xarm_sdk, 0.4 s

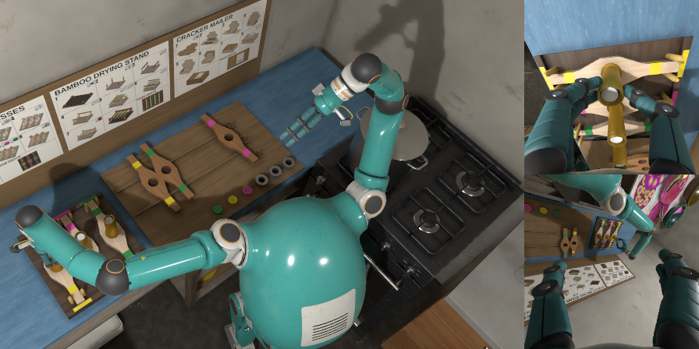R 182 37 636, 0 67 -75, -64 58 51, 126, tips 0 -75 146, 12 74 147, -12 74 147. L 285 717 124, -1 0 -100, 99 15 -1, 29, tips 0 24 146, 12 -21 147, -12 -24 147. Base. Camera -459 524 1600, 46 -31 -83, -37 -92 13
right.set_servo_cartesian([181.5, 37.0, 635.8, 145.6, 25.3, -148.3])
right.set_gripper_position(850)
right.move_thumb(0.0, -74.9, 145.6)
right.move_index(11.5, 73.7, 146.7)
right.move_middle(-11.5, 73.7, 146.7)
left.set_servo_cartesian([285.3, 717.2, 124.2, -179.2, 0.0, 98.4])
left.set_gripper_position(198)
left.move_thumb(0.0, 24.2, 146.1)
left.move_index(11.5, -20.6, 146.8)
left.move_middle(-11.5, -23.9, 146.9)
base.move(0.0, 0.0, 0.0)

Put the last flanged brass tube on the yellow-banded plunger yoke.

right.set_servo_cartesian([181.6, 37.0, 635.8, 145.6, 25.3, -148.3])
right.move_index(11.5, 73.6, 146.8)
right.move_middle(-11.5, 73.6, 146.8)
left.set_servo_cartesian([285.4, 717.1, 124.5, -179.2, 0.0, 98.4])
left.set_gripper_position(335)
left.move_thumb(0.0, 34.5, 145.2)
left.move_index(11.5, -33.8, 146.8)
left.move_middle(-11.5, -32.9, 146.9)
